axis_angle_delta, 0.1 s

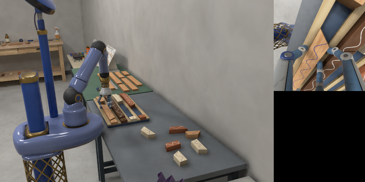R 326 341 55, 0 -4 -100, 100 0 0, 56, tips 0 -44 151, 27 17 150, -26 17 150. Base. Camera -58 -1550 807, 30 90 -32, 95 -32 -3

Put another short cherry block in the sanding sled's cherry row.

position: 0.0 -0.1 1.5; gripper: 7.0; thumb: 0.0 -0.3 -0.3; index: 0.9 0.4 -0.3; middle: -1.0 0.5 -0.3
base: 0.0 0.0 0.0
